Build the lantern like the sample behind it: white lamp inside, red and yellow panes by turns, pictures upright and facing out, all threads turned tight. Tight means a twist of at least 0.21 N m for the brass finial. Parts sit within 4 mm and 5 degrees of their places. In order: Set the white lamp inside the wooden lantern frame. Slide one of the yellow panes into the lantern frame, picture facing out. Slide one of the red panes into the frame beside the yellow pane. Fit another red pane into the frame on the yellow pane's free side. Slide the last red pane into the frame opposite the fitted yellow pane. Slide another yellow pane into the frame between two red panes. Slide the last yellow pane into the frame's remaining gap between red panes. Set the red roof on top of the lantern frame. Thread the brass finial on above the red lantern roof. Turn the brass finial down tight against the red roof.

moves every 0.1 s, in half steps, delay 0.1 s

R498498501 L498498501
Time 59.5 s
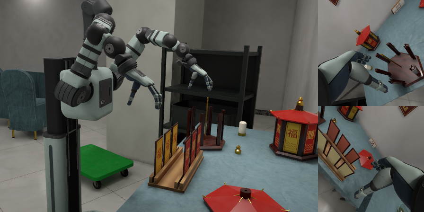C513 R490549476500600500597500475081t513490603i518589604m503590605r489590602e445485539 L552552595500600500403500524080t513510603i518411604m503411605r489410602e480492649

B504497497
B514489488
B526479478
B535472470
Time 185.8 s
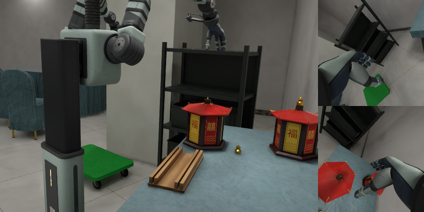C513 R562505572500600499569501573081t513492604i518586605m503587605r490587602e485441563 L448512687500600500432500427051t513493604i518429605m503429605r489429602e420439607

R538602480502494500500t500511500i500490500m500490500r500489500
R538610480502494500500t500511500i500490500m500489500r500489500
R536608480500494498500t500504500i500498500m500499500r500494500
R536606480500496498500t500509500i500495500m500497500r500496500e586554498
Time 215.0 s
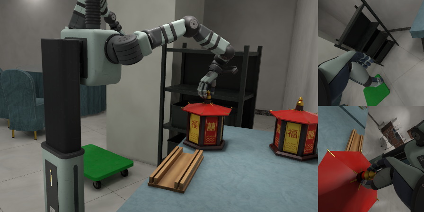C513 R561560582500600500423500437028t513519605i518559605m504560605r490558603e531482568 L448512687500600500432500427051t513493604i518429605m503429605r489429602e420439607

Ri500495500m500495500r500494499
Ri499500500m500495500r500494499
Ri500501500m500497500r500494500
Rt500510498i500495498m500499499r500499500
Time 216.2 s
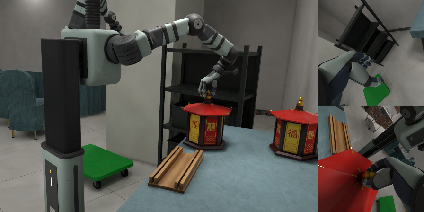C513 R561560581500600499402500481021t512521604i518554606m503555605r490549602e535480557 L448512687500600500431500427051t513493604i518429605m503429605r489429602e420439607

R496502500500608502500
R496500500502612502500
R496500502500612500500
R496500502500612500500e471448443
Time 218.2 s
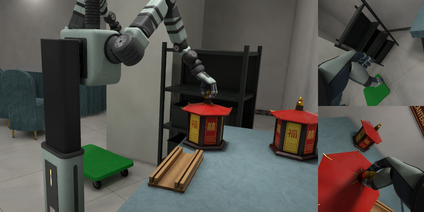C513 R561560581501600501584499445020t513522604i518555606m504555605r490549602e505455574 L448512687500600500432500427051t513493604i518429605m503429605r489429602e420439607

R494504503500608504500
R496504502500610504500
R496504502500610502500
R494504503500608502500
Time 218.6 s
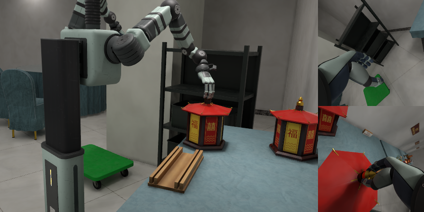C513 R561560581502600500516500401020t514522604i518555606m504555605r490549602e512466579 L448512687500600500431500427051t513493604i518429605m503429605r489429602e420439607

R494504501502608504500
R496504500502608504500
R496504500502606504500
R496502502502600502500
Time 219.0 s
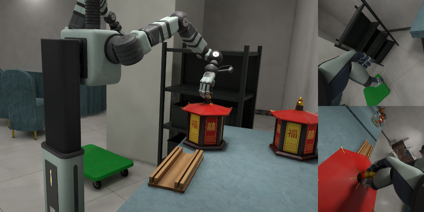C513 R561560581501600499439500420020t514521604i518554606m504554605r490549602e522478579 L448512687500600500432500427051t513493604i518429605m503429605r489429602e420439607

R496502502502586502500e543528455
R496502502502568502500e538514447
R496502502502544502500
R496502502502522502500t501519494
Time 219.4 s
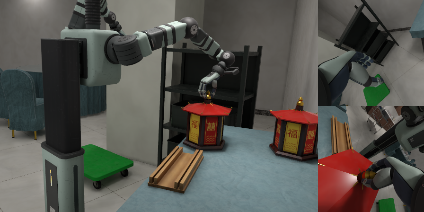C513 R561560581500600498404500473020t514521604i518554605m504554605r490549602e531483569 L448512687500600500432500427051t513493604i518429605m503429605r489429602e420439607

hold
hold
hold
R496502502502498500500t501512497i499492497m500496498
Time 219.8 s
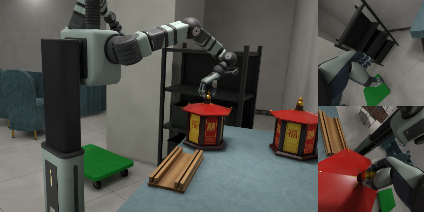C513 R561560581500600498402500483020t513521604i518554605m504554605r490549602e533484567 L448512687500600500432500427051t513493604i518429605m503429605r489429602e420439607

Rt500502500i500499500m500499500
R498502502502496500500t500499500i500501500m500501500
R498502502502492500500r500501500
R496500502502480502500i500501500m500501500r500502500
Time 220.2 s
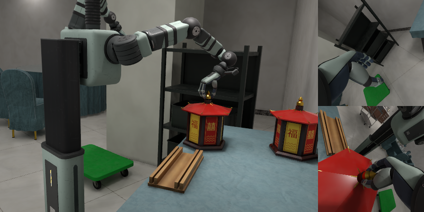C513 R561561581500600498402500481024t513519605i518556606m503556605r490549602e533484567 L448512687500600500432500427051t513493604i518429605m503429605r489429602e420439607

R496500502502464502500t500499500i500501500m500501500r500502500
R496498502502440502500t500496500i500504500m500504500r500505500
R496498502502418500500t499493500i500509500m500508500r500511500
R496498502502404500500t499495500i500509499m500508500r500510500
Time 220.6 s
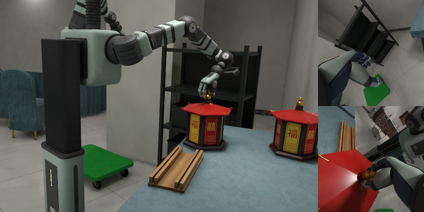C513 R561561581499600500414499448029t513517605i518559606m503558605r489553602e528482572 L448512687500600500432500427051t513493604i518429605m503429605r489429602e420439607

R496498500500396500500i500505500r500510500
R496498498500392498500r500506500
R496498500500392498500r500504500
R496498500500392498500i499499500e439448515
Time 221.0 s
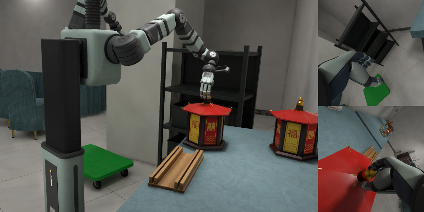C513 R561561582499600500478499403040t513513605i518566606m503565605r489564602e517473581 L448512687500600500432500427051t513493604i518429605m503429605r489429602e420439607

R498500500502394498500t500501500
R498500498502394500500
R498500498500394500500
R498498498500392498500
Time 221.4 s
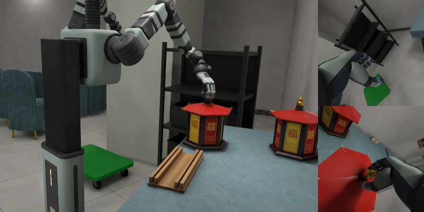C513 R560561582499600499555500417039t513514605i517565606m503565605r489565602e505462581 L448512687500600500432500427051t513493604i518429605m503429605r489429602e420439607

R498498498502392498500
R498498500502392500500
R500498500502394500500
R500498498502398498500e528480443
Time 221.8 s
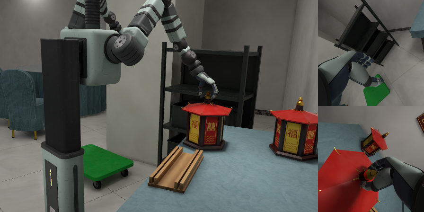C513 R560561582499600499599501484039t513514605i517565606m503565605r489565602e501453574 L448512687501600500431500427051t513493604i518429605m503429605r489429602e420439607

R500498498502406498500e530488446
R500496500502408498500
R500494500502410498500
R500496498500406498500
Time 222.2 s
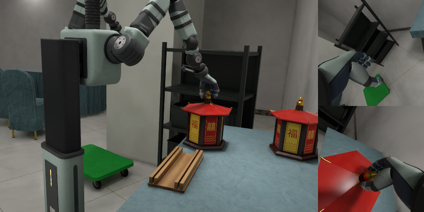C513 R560561582500600500585500552039t513514605i517565606m503565605r489565602e509449559 L448512687500600500431500427051t513493604i518429605m503429605r489429602e420439607

R498498498500400498500
R498498498500394498500
R498498498500390498500
R496498500500388498500
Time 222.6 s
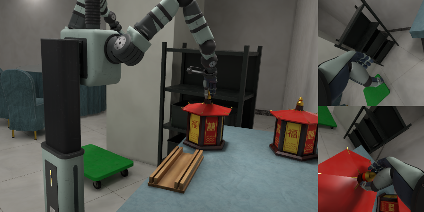C513 R560561582500600500526500597039t513514605i517565606m503565605r489565602e521454542 L448512686500600500431500427051t513493604i518429605m503429605r489429602e420439607

R496498498500390498500
R496498496500390500500
R496500496500392500500
R496500496500392500500
